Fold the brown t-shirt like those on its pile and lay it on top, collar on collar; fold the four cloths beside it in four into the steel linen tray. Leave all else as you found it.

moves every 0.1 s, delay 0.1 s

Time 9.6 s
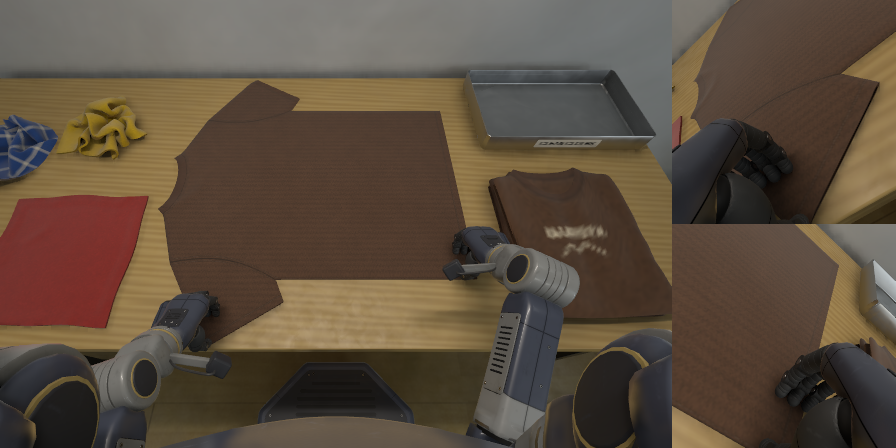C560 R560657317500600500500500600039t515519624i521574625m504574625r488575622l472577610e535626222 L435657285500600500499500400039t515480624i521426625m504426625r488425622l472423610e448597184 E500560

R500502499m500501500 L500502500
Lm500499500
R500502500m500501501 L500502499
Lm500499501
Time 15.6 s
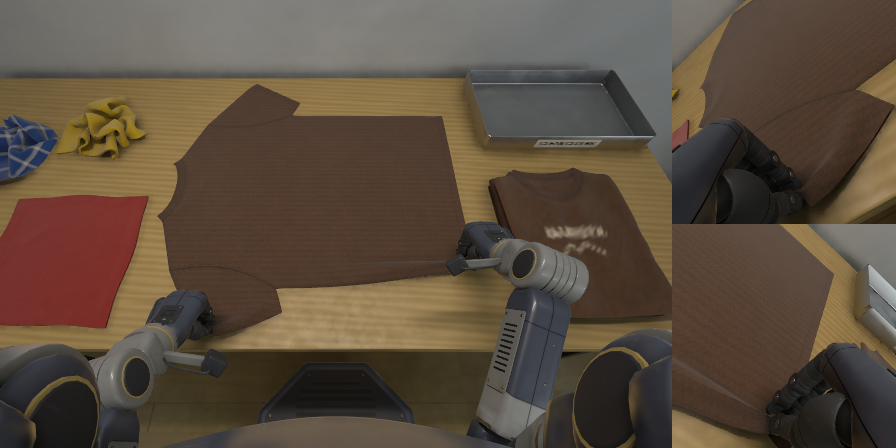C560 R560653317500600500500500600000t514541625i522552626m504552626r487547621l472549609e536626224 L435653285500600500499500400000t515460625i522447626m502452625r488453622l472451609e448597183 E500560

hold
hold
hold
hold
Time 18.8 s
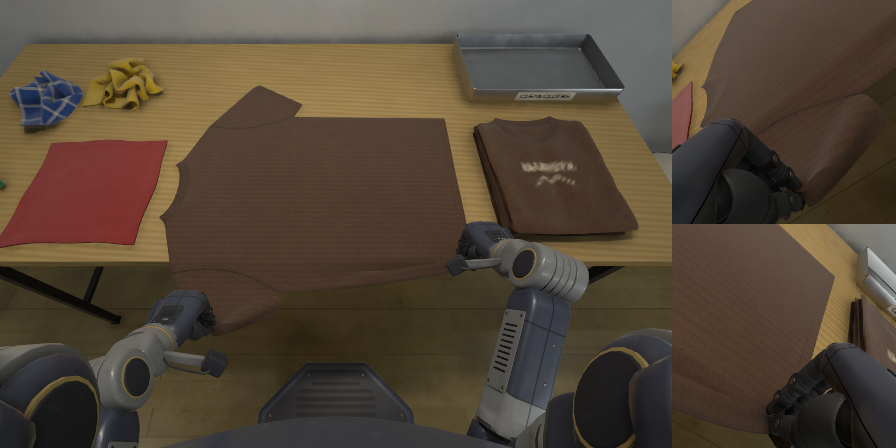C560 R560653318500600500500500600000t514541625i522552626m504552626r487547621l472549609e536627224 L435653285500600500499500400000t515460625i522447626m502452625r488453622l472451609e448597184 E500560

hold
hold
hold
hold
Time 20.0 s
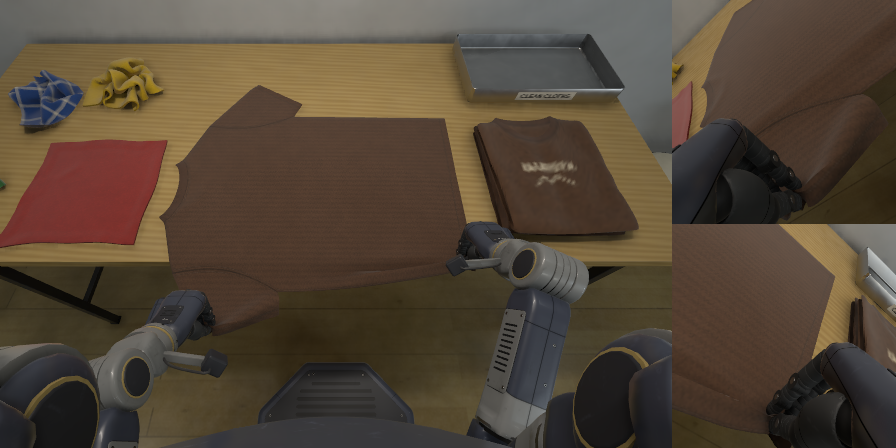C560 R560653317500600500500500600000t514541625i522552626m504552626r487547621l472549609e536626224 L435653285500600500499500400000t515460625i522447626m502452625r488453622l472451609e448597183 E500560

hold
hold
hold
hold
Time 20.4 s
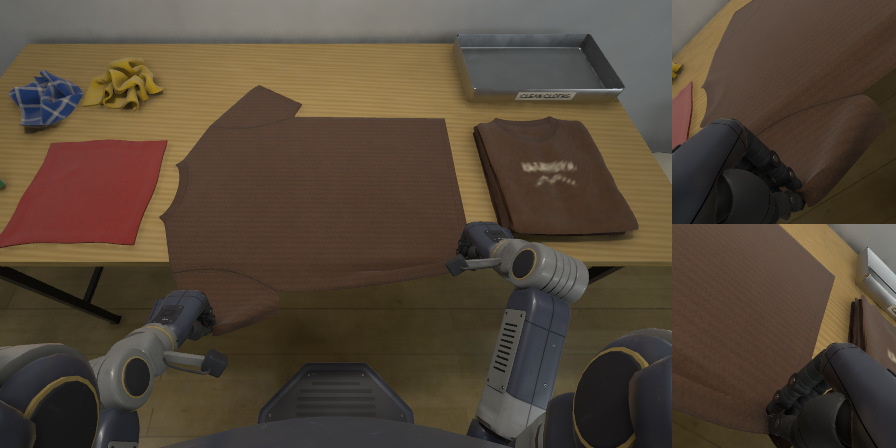C560 R560653317500600500500500600000t514541625i522552626m504552626r487547621l472549609e536626224 L435653285500600500499500400000t515460625i522447626m502452625r488453622l472451609e448597183 E500560

hold
hold
hold
hold
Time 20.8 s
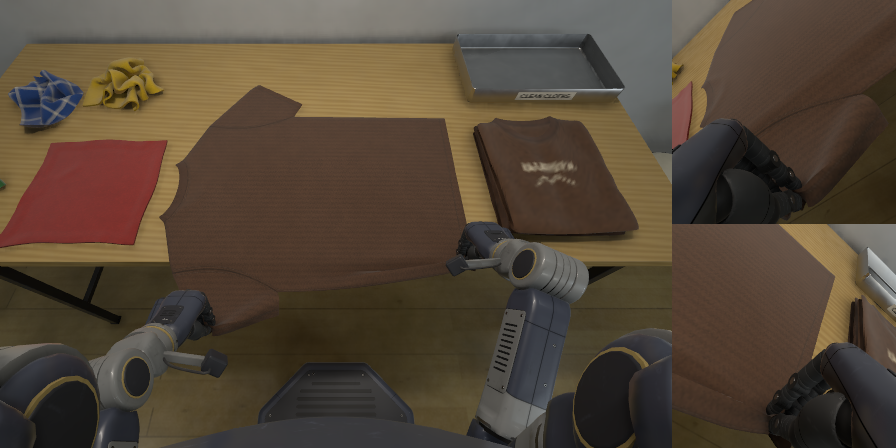C560 R560653317500600500500500600000t514541625i522552626m504552626r487547621l472549609e536626224 L435653285500600500499500400000t515460625i522447626m502452625r488453622l472451609e448597183 E500560

hold
hold
hold
hold
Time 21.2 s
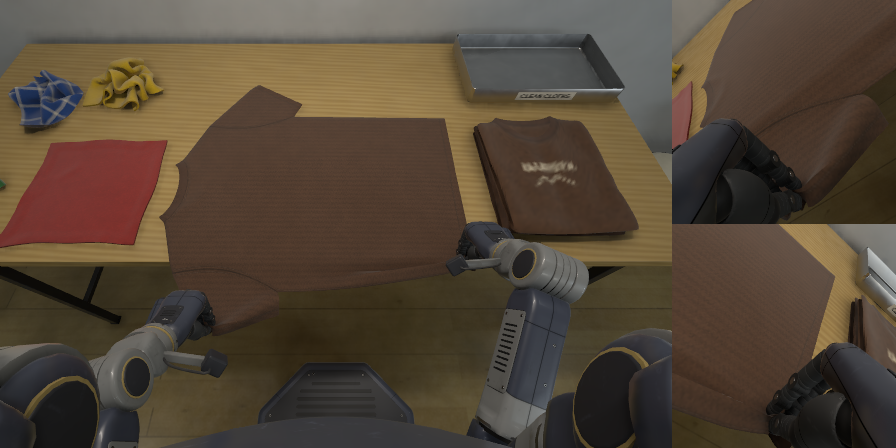C560 R560653317500600500500500600000t514541625i522552626m504552626r487547621l472549609e536626224 L435653285500600500499500400000t515460625i522447626m502452625r488453622l472451609e448597183 E500560

hold
R500499500 L500496502
R500498500 L500492506
R500496501 L500487510
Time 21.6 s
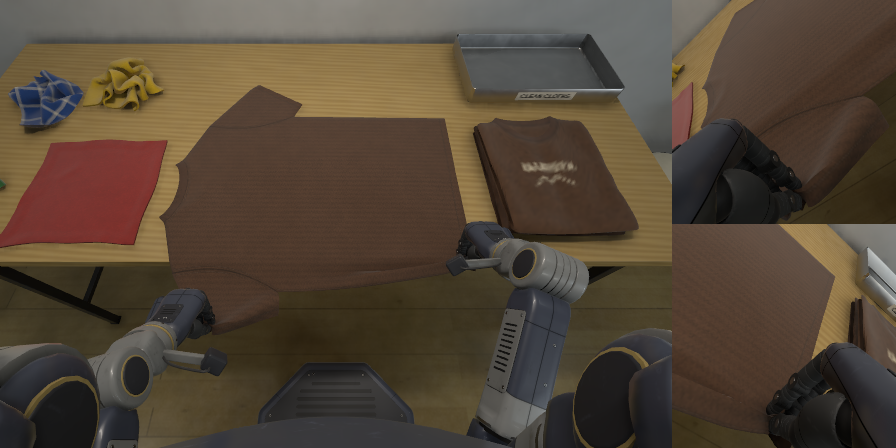C560 R560652317500600500500500600000t514541625i522552626m504552626r487547621l472549609e536627224 L435651286500600500499500400000t515460625i522447626m502452625r488453622l472451609e448598185 E500560

R500496502 L500484513
R500496502 L501482516
R500495502 L501481518
R500495503 L500480519
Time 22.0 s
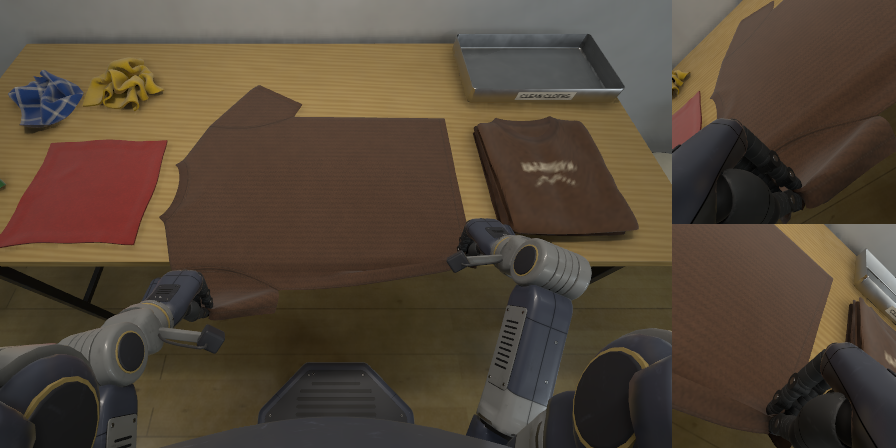C560 R560650318500600500500500600000t514541625i522552626m504552626r487547621l472549609e537627225 L436643293500600500499500400000t515460625i522447626m502452625r488453622l472451609e446608193 E500560

R500496504 L499481520
R500496504 L500483522
R501496505 L500484523
R501496506 L500485523
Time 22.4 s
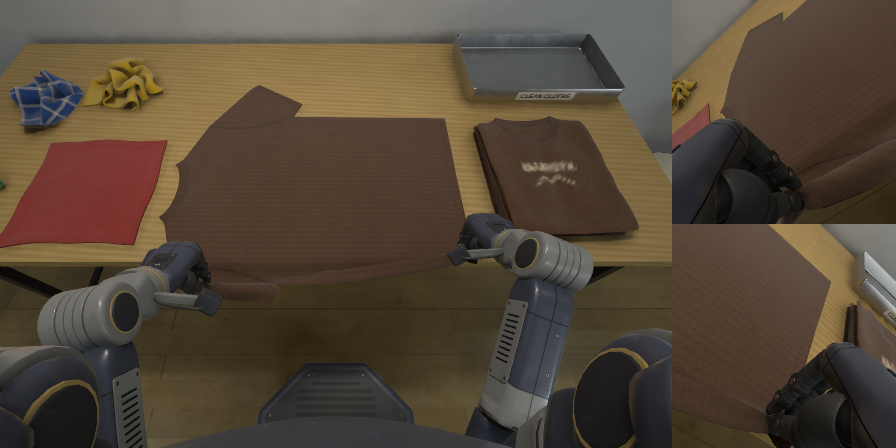C560 R560649320500600500500500600000t514541625i522552626m504552626r487547621l472549609e539628228 L436636303500600500499500400000t515460625i522447626m502452625r488453622l472451609e444621210 E500560

R500497506 L500486523
R500497505 L500487523
R500497505 L500487524
R500497506 L500488525
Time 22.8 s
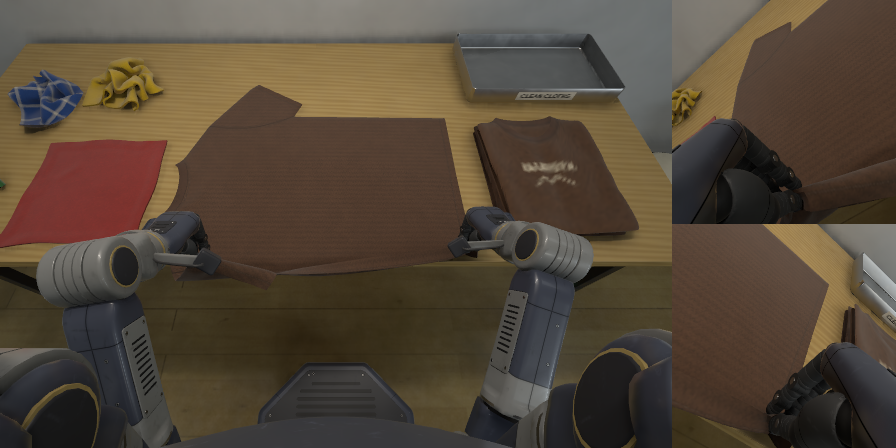C560 R560648323500600500500500600000t514541625i522552626m504552626r487547621l472549609e541629231 L436630313500600500499500400000t515460625i522447626m502452625r488453622l472451609e443629230 E500560

R500497507 L501489525
R500497507 L501490525
R501497507 L501490526
R501498507 L500492526
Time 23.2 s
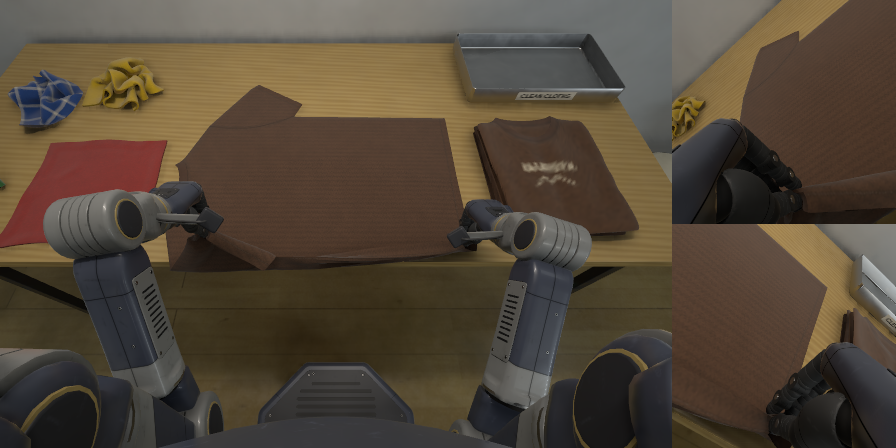C560 R560646326500600500500500600000t514541625i522552626m504552626r487547621l472549609e543630235 L436626324500600499499499400000t515460625i522447626m502452625r488453622l472451609e443630248 E500560

R500499507 L500494526
R500499507 L500497526
R500499507 L500500525
R500500507 L500504525
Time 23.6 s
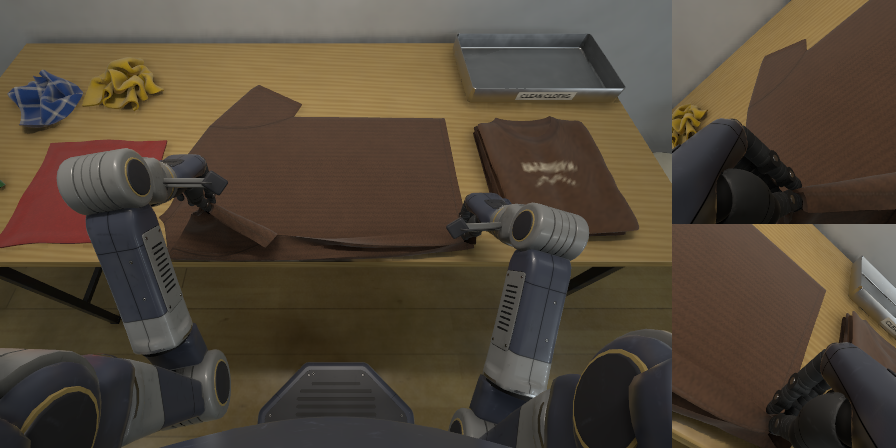C560 R560646330500600500500500600000t514541625i522552626m504552626r487547621l472549609e544630238 L436625336500600499499499400000t515460625i522447626m502452625r488453622l472451609e444629259 E500560

R500502506 L500506526
R500502506 L500508526
R500502506 L500510526
R500503506 L500512525
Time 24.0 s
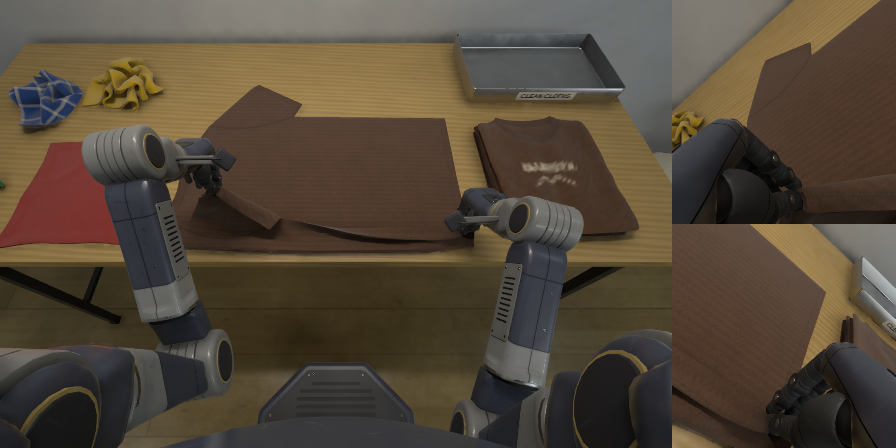C560 R560647333500600500500500600000t514541625i522552626m504552626r487547621l472549609e546630240 L436629348500600499499499400000t515460625i522447626m502452625r488453622l472451609e444628266 E500560

R501503506 L500512524
R501503506 L500512523
R500503506 L500513522
R500503506 L500514520
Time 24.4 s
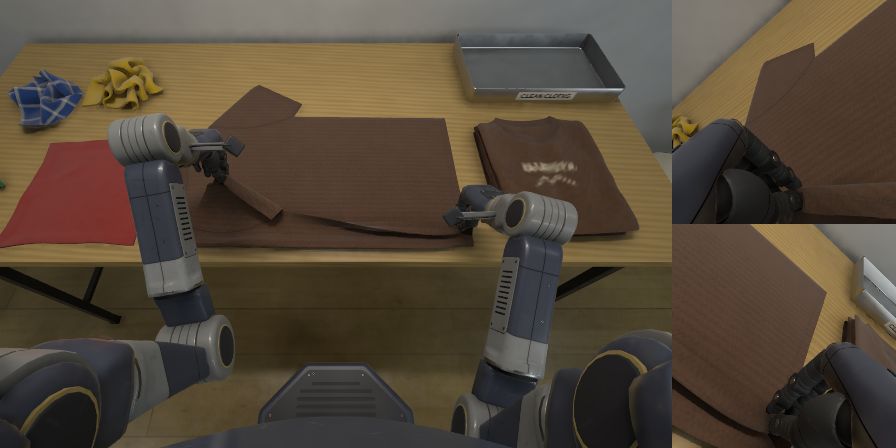C560 R560649336500600500500500600000t514541625i522552626m504552626r487547621l472549609e547630242 L436634359500600499499499400000t515460625i522447626m502452625r488453622l472451609e444626270 E500560

R500504505 L499515519
R500504505 L499517519
R500504505 L500518518
R500505505 L500520517
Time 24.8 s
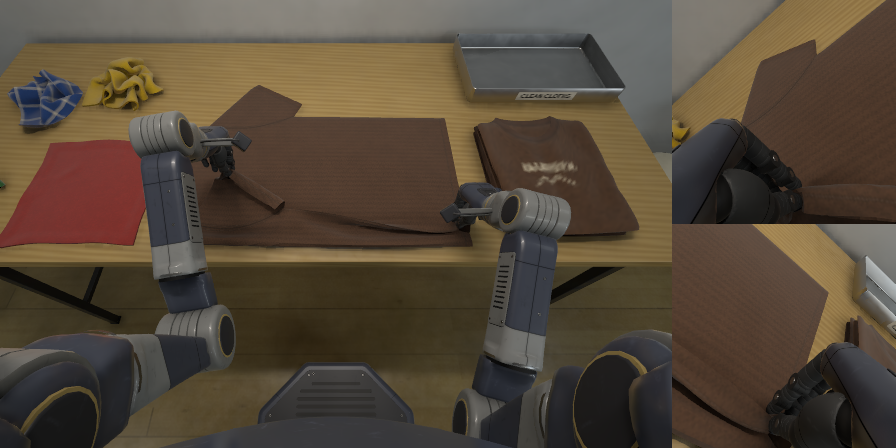C560 R561651339500600500500500600000t514541625i522552626m504552626r487547621l472549609e547630244 L436642367500600499499499400000t515460625i522447626m502452625r488453622l472451609e444625273 E500560

R500505504 L500521516
R500505504 L500520515
R499504504 L500518512
R499504502 L500515508
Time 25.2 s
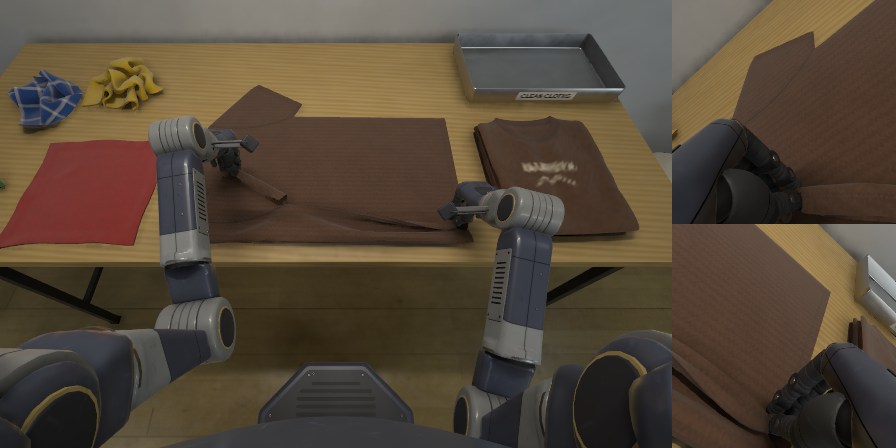C560 R560653341500600500500500600000t514541625i522552626m504552626r487547621l472549609e548630245 L436651374500600499499499400000t515460625i522447626m502452625r488453622l472451609e444624276 E500560

R500503501 L500511506
hold
hold
L500499499
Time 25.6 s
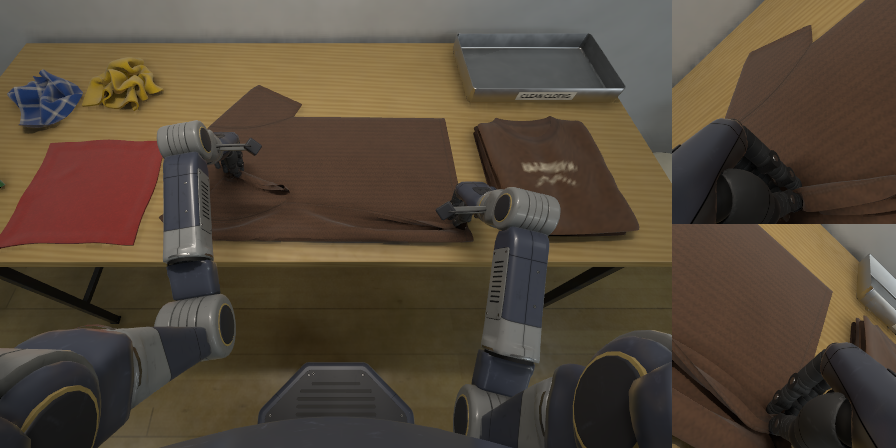C560 R560654341500600500500500600000t514541625i522552626m504552626r487547621l472549609e548630245 L436654376500600500499500400000t515460625i522447626m502452625r488453622l472451609e444624276 E500560

hold
hold
hold
hold
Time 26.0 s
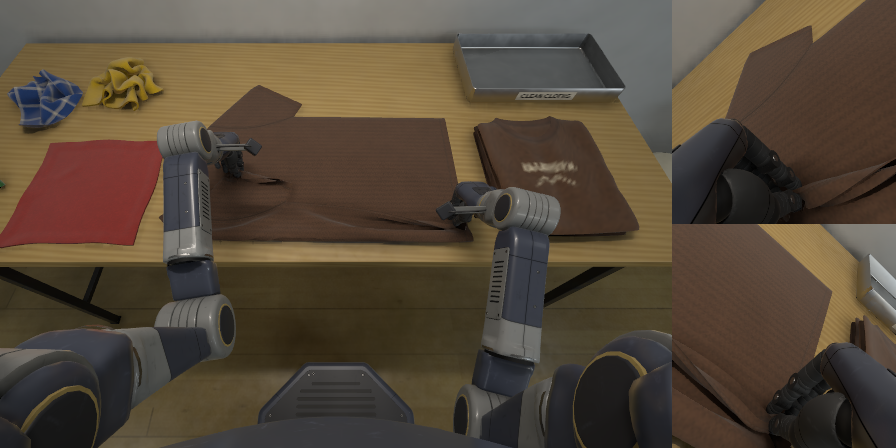C560 R560654341500600500500500600000t514541625i522552626m504552626r487547621l472549609e548630245 L436654376500600500499500400000t515460625i522447626m502452625r488453622l472451609e444624276 E500560

R500499499
hold
L500499499
hold
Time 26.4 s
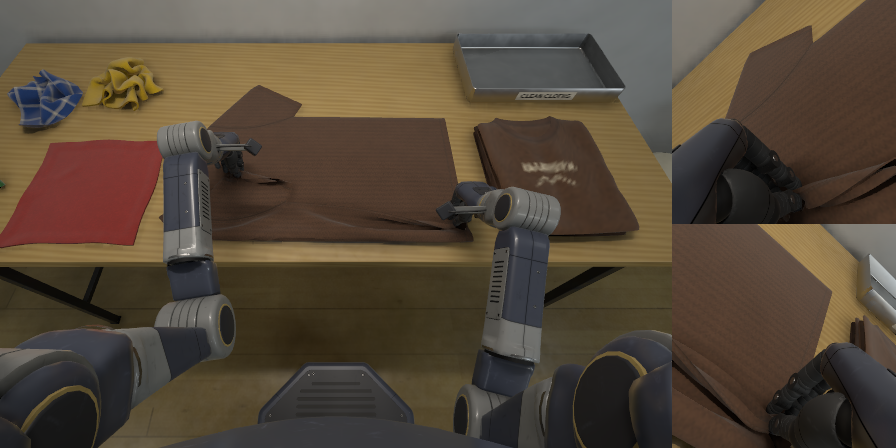C560 R560654341500600500500500600000t514541625i522552626m504552626r487547621l472549609e548630245 L436654376500600500499500400000t515460625i522447626m502452625r488453622l472451609e444624276 E500560

hold
hold
R500500500t506539478i497478489m501489494r500501501l500501500 L500499500t505460478i496525488l500499500
R500499501t504522489i498491495m501499497r499509502l498508501 L500499501t503476488i498510496m502500498r500495500l498492502
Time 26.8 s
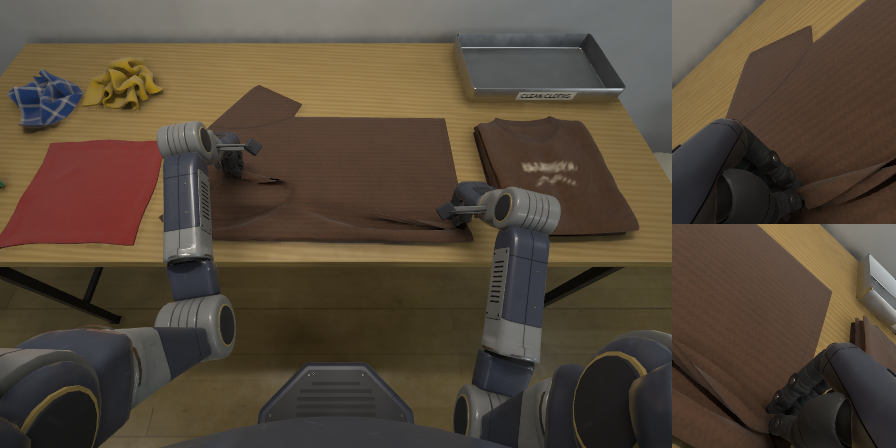C560 R560654341500600500500500600000t513541625i522552626m503552625r487547621l472549609e548630245 L436654376500600500499500400000t515460625i522447626m502452625r488453622l472451609e444624276 E500560

R500499502t502494498i499510499m500512499r499517502l498519502 L500499502t500504498i499490501m501484501r499480501l498481502
R500499502t502479500i499518500m501516500r500527501l501525500 L500499502t499520499i499480499m501479501r499472501l501475500
R500499502t502474500i500521499m500516500r500520500l502519499 L500499502t500524500i499480498m501481500r500479500l502481499
R500499502t500480501m500513501r501510498 L500499502i500485498m501485500
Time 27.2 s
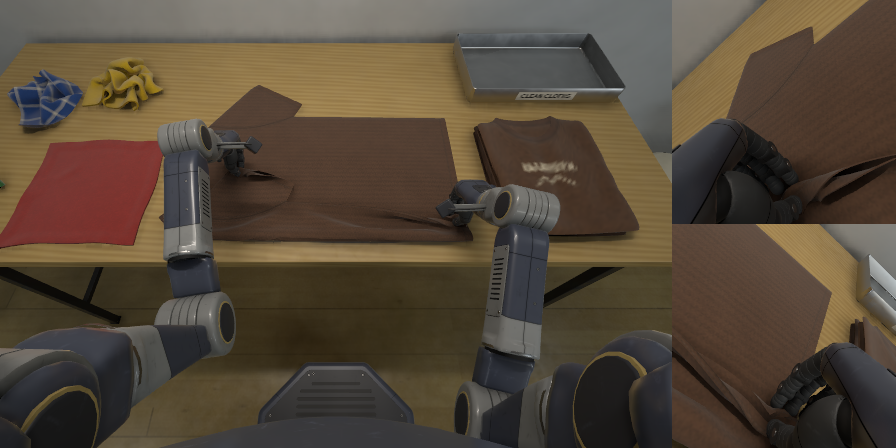C560 R560654343500600500500500600027t515526624i521569626m504568625r487572623l472573610e548630246 L436654377500600500499500400028t515474624i521431626m503433625r487428623l472427610e444623277 E500560

R500499502t500493500i500506500r501503498l501504499 L500499502t500507500i500494499m501492500l501496499
R500499502m500503500 L500499502t500501500i500499500m500496500
R500500502t500501500l500501500 L500499502t500499500
R500499502i500499500 L500499502
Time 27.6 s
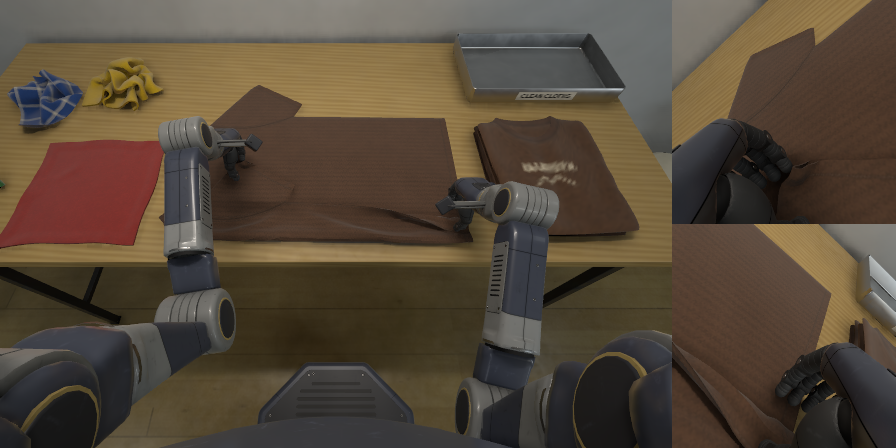C560 R560654344500600500500500600041t515519624i521575626m504574625r488575621l473577609e549630247 L436654378500600500499500400041t515481624i521425625m504425625r487426622l473423609e444623278 E500560

R500499502 L500499502
R500499502 L500499502
R500499502 L500499502
R500499502 L499499501
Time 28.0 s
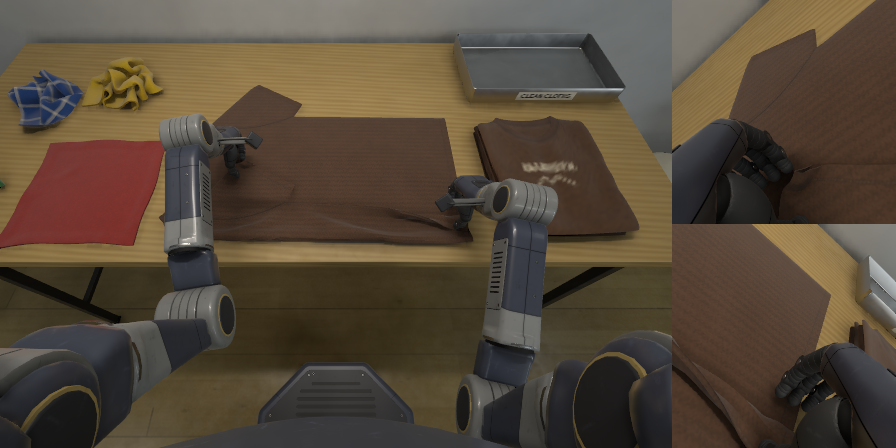C560 R561654345500600500500500600040t515519624i521574626m504574625r488575621l472577609e549630248 L436654380500600500499500400041t515481624i521425625m504425625r487426622l473423609e444622280 E500560

R500499502 L499499501
R500499501 L500499502
hold
hold
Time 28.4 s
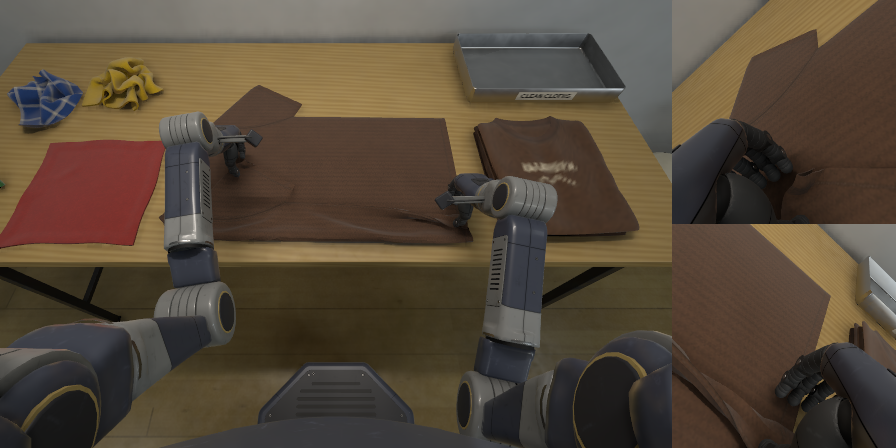C560 R561654346500600500500500600040t515519624i521574626m504574625r488575621l472577609e550630249 L436654381500600500499500400041t515481624i521425625m504425625r487426622l473423609e444622280 E500560

R500499500
hold
hold
R500500502 L500499503
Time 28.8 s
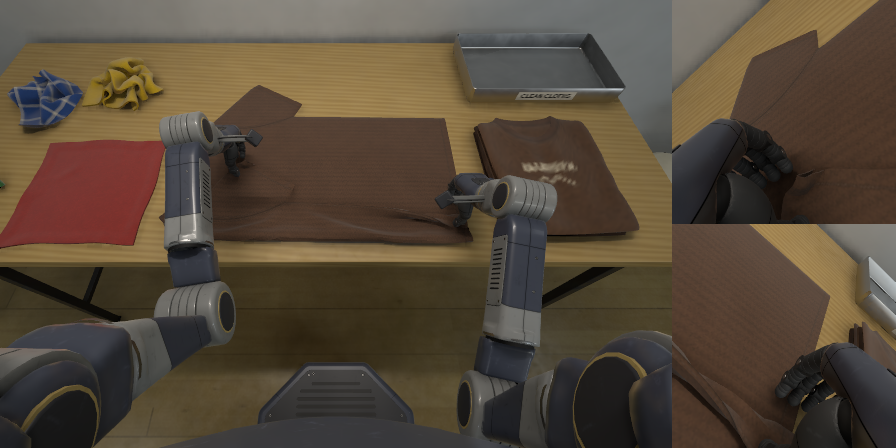C560 R561654346500600500500500600040t515519624i521574626m504574625r488575621l472577609e550630249 L436654381500600500499500400041t515481624i521425625m504425625r487426622l473423609e444622280 E500560

R500500506 L500499507
R500499511 L500499511
R499499514 L500499513
R499499517 L501498515
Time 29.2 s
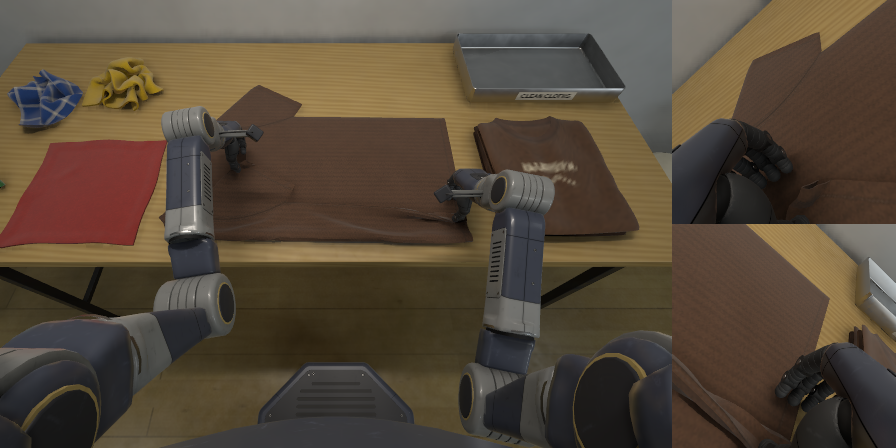C560 R561654351500600500501500600040t515519624i521574626m504574625r488575621l472577609e551630253 L436653385500600500499500400041t515481624i521425625m504425625r487426622l473423609e444619284 E500560

R500499518 L501497516
R500496518 L501495516
R500493517 L501492515
R500491517 L501490514
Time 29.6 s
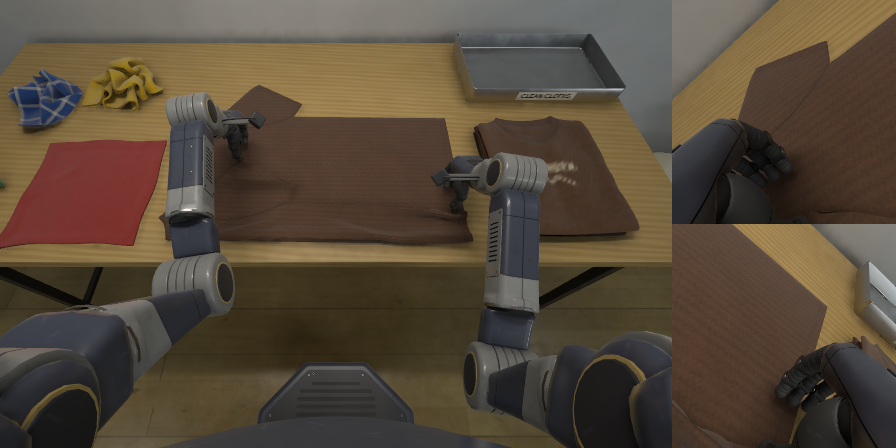C560 R561652359500600499500501600040t515519624i521574626m504574625r488575621l472577609e554628261 L437652392500600499499499400041t515481624i521425625m504425625r487426622l473423609e443615291 E500560

R501490516 L501488514
R501489516 L501488513
R501488515 L502488513
R501487515 L502488513
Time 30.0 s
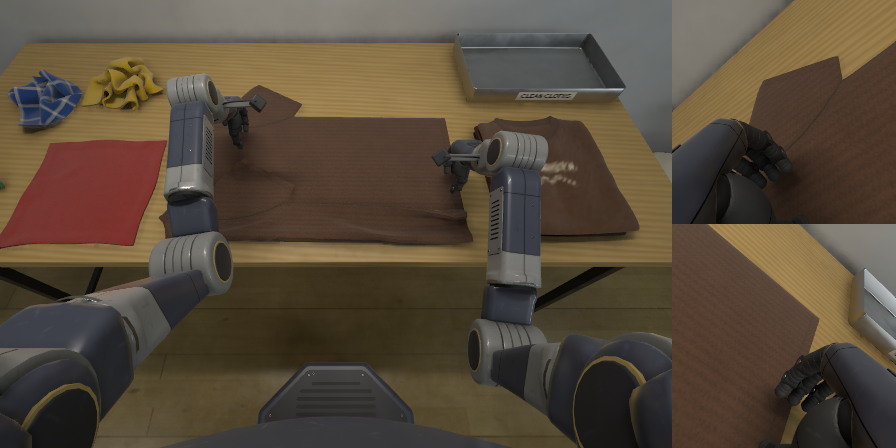C560 R561648366500600500500500600040t515519624i521574626m504574625r488575621l472577609e556626269 L438647399500600499499499400041t515481624i521425625m504425625r487426622l473423609e443610297 E500560

R501487514 L502488512
R500487512 L501488511
R500488510 L501489509
R501489508 L501490507
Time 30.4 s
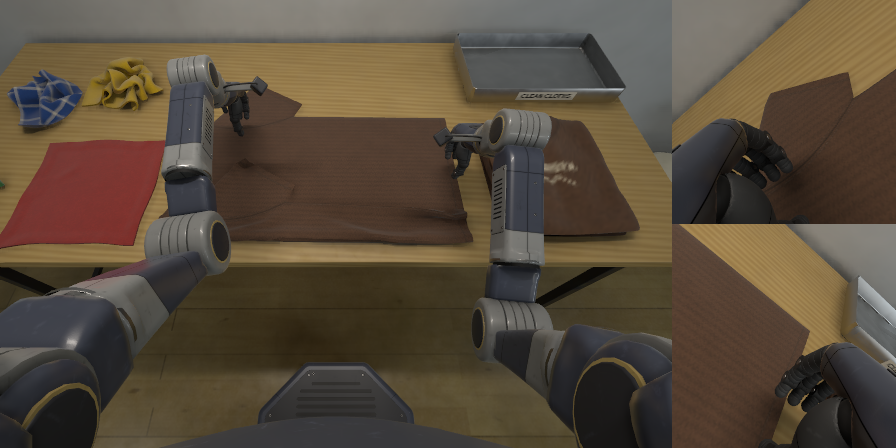C560 R561643372500600500500500600040t515519624i521574626m504574625r488575621l472577609e558623275 L438642404500600500499500400041t515481624i521425625m504425625r487426622l473423609e443604302 E500560

R501492505 L501493504
R500496502
R500498500 L500499499
hold
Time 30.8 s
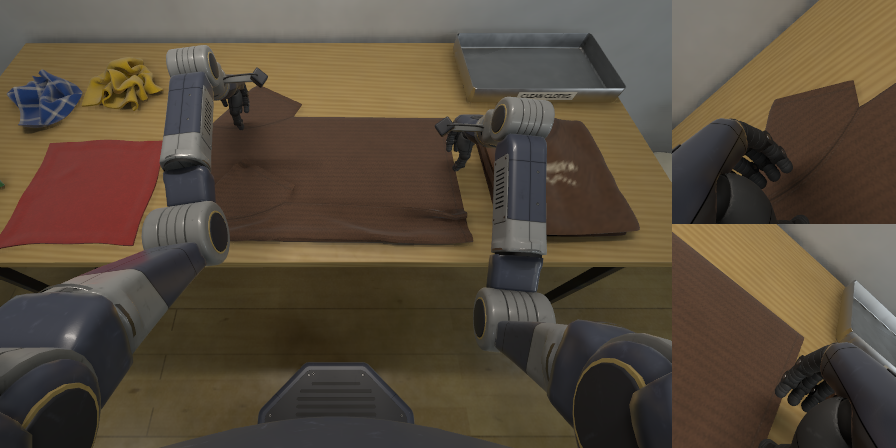C560 R561641374500600500500500600040t515519624i521574626m504574625r488575621l472577609e558622277 L438641406500600500499500400041t515481624i521425625m504425625r487426622l473423609e443603303 E500560

hold
B503500500
B510500500
B520500500
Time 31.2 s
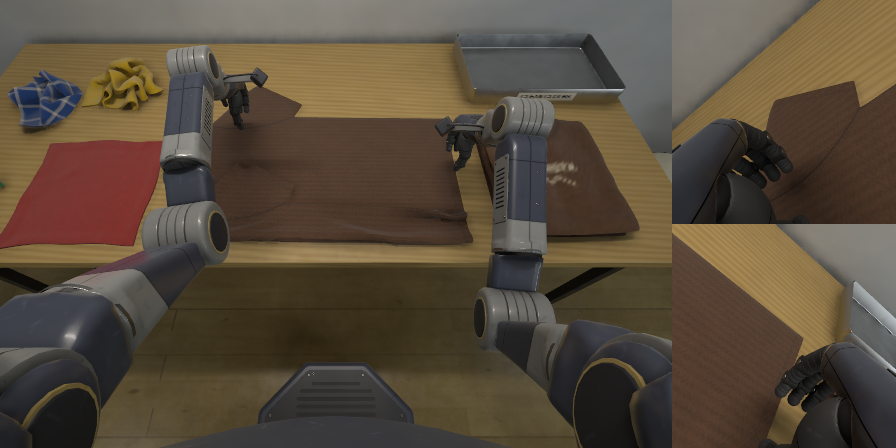C560 R562640374500600500500500600040t515519624i521574626m504574625r488575621l472577609e559622279 L438640406500600500499500400041t515481624i521425625m504425625r487426622l473423609e443603305 E500560

B531500500
B540500500
B546500500
B548500501
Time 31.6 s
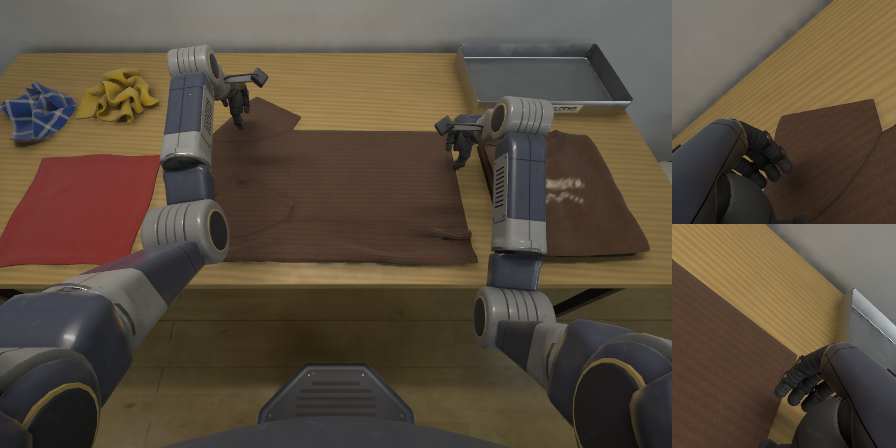C560 R562641374500600500500500600040t515519624i521574626m504574625r488575621l472577609e559621278 L438641406500600500499500400041t515481624i521425625m504425625r487426622l473423609e443602304 E500560

B548500501
B546500500
B542500500
B534500500
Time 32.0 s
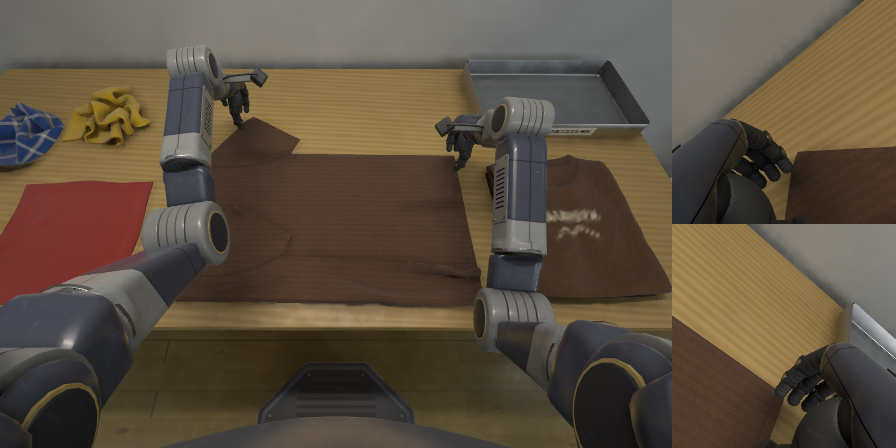C560 R562641373500600500500500600040t515519624i521574626m504574625r488575621l472577609e559622277 L438641405500600500499500400041t515481624i521425625m504425625r487426622l473423609e443603303 E500560

B525500500
B515500500
hold
hold
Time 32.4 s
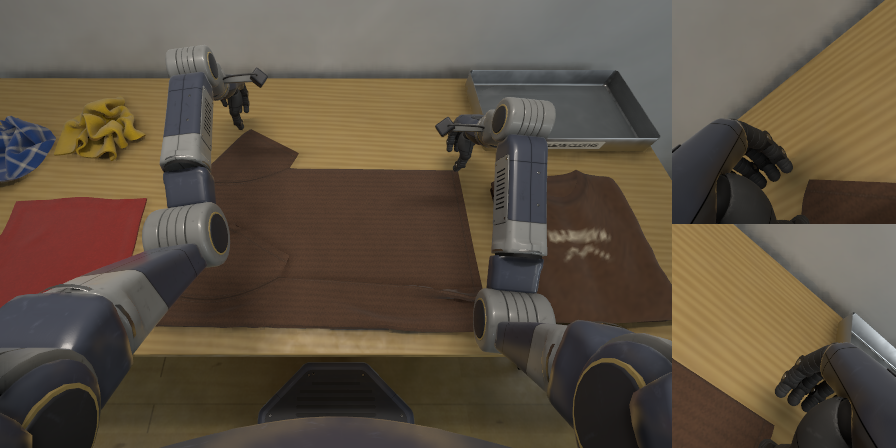C561 R562641373500600499500501600040t515519624i521574626m504574625r488575621l472577609e559622276 L438641405500600499499499400041t515481624i521425625m504425625r487426622l473423609e443603302 E500560

hold
hold
hold
hold
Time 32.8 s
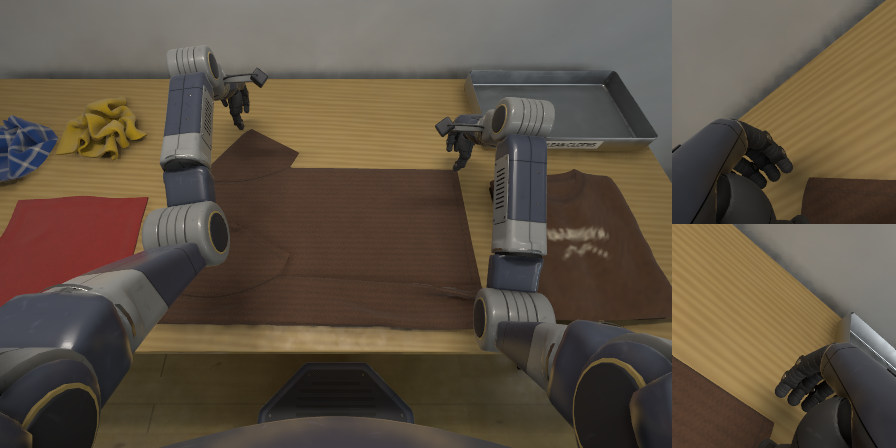C560 R562641374500600500500500600040t515519624i521574626m504574625r488575621l472577609e559622278 L438641406500600500499500400041t515481624i521425625m504425625r487426622l473423609e443603303 E500560

hold
hold
hold
hold
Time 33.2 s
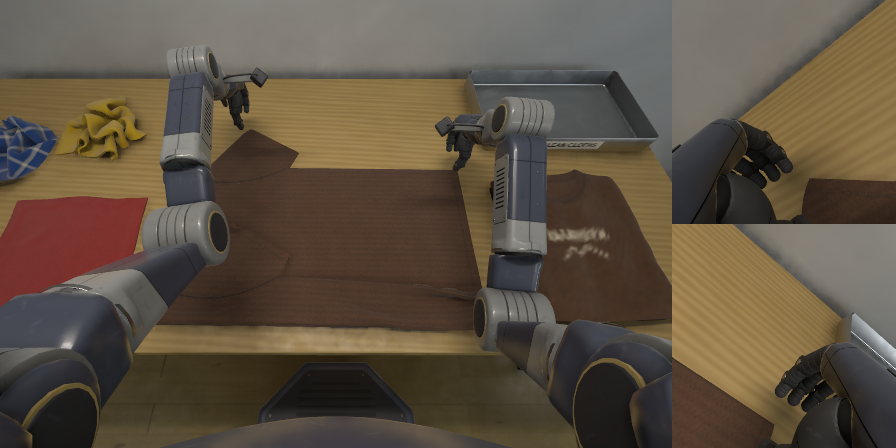C560 R562641374500600500500500600040t515519624i521574626m504574625r488575621l472577609e559622278 L438641406500600500499500400041t515481624i521425625m504425625r487426622l473423609e443603303 E500560

R501503499t500505500i500495500m500496500r500496500l500495500 L500503500t500495500i500504500m500505500r500504499l500505500
R502506499 L500506500
R503510499i500498499m500499500r500496500 L499509500i500504500
R503512499t501514497i500493498m500497499 L499512501t500492499i500504500r500501500l500501500
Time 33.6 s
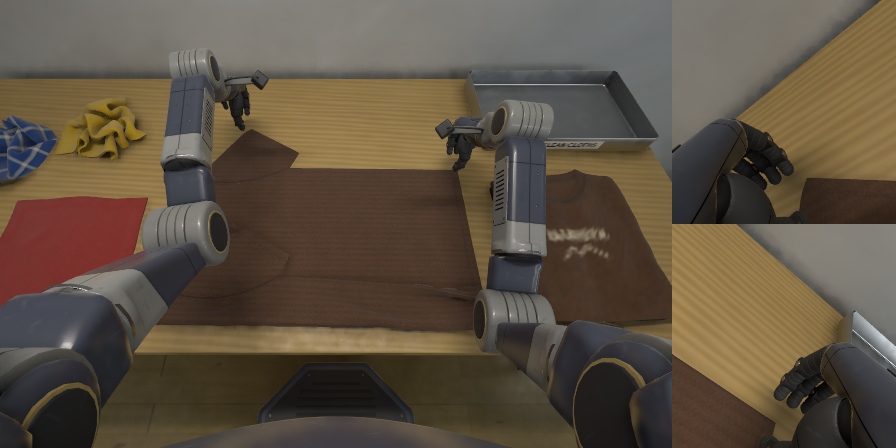C560 R562643374500600500500500600032t515523624i521570625m504571625r488571621l472572609e558622276 L438643406500600500499500400032t515477624i521429625m504430625r487429621l473428609e443603303 E500560

R503515498t500503499i500497499m500499500 L500515501t499500500i500501500
R503517498t500509498i500494500m500497500 L500516500t500494499i500503500m500502500
R502518499t499493502i500503501m500500501 L500517500t500503500i500499500m500500501
R501517499i500504501 L500517499m500499500
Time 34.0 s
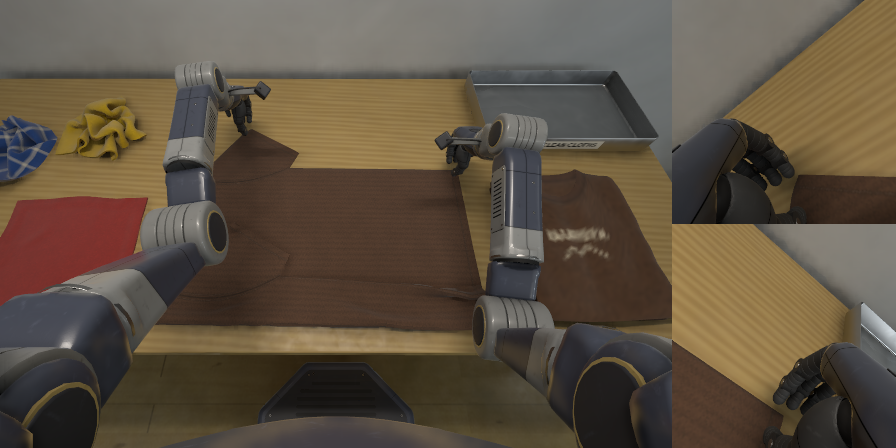C560 R564651374500600500500500600021t516531623i521565625m504569625r488570621l472572609e558623274 L438651407500600500499500400026t515472624i521432625m504431625r487429621l473428609e442603303 E500560

R500516499 L500516499t500504501m500499500
R500515499t500497500 L500515498
R500511499 L500511499
R500507499 L500507499
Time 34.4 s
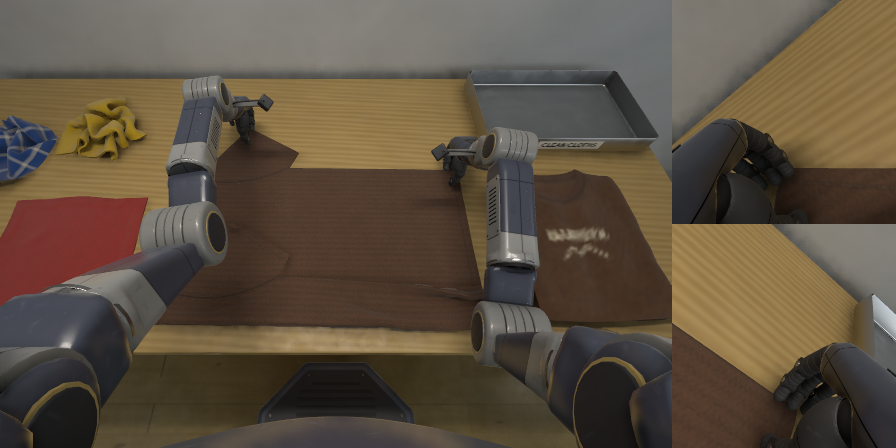C560 R564657374500600500500500600031t515524624i521570625m504570625r488570621l472572609e557624273 L438657407500600500499500400031t515476625i521430625m504430625r487429621l473428609e442603303 E500560

R500503499
L500502498
hold
hold
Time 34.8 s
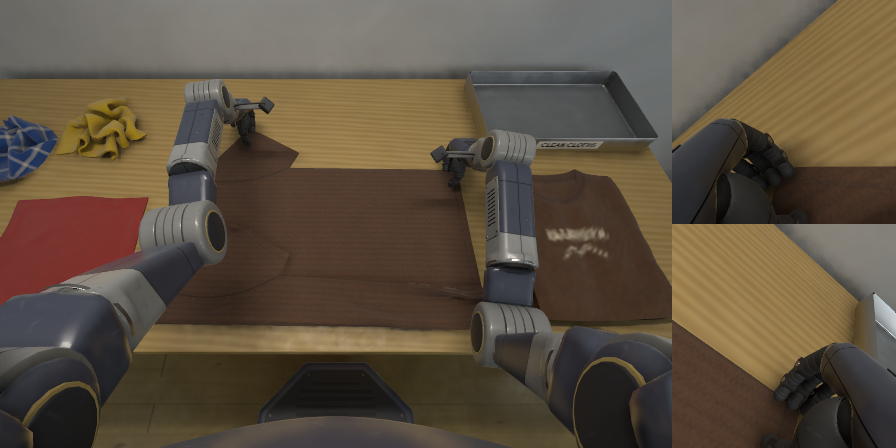C560 R564657374500600500500500600031t515523624i521570625m504570625r488570621l472572609e557624273 L439658407500600500499500400031t515476625i521430625m504430625r487429621l473428609e442603304 E500560

Rt500505500i500495500m500495500r500496500l500495500 Lt500494500i500504500m500505500r500505500l500505500
hold
Ri500495500m500495500r500495500l500495500 Lm500505500l500505500
Rt500505500i500495500m500495500r500495500l500495500 Lt500494500i500504500m500505500r500505500l500505500
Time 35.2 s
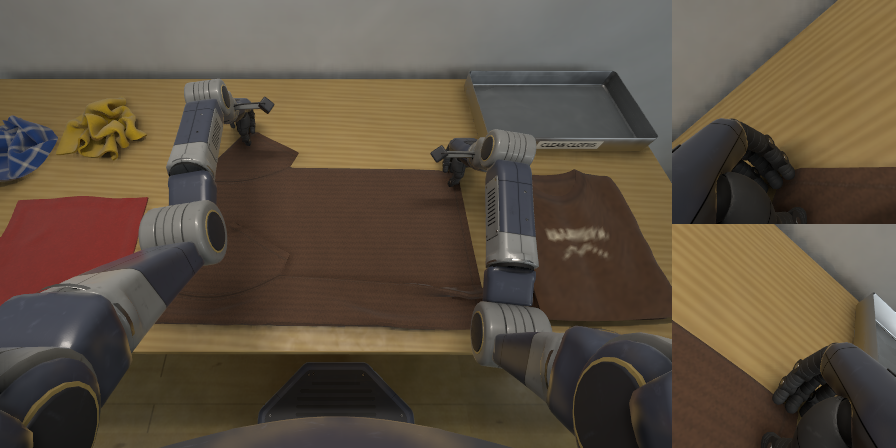C560 R564657374500600500500500600024t515526624i521565625m504565625r488566621l472567609e557624273 L439657407500600500499500400024t515473625i521434625m504435625r487434621l472432609e442602304 E500560

Ri500495500m500495500l500495500 Lt500494499i500504500m500505500l500505500
Rt500505500i500495500m500495500r500495500l500495500 Li500504500m500505500r500505500l500505500
Rt500505500i500495500m500495500r500495500l500495500 Lt500494499i500504500m500505500r500505500l500505500
Rt500506500i500495500m500495500l500495500 Lt500495500i500504500m500505500r500505500l500505500
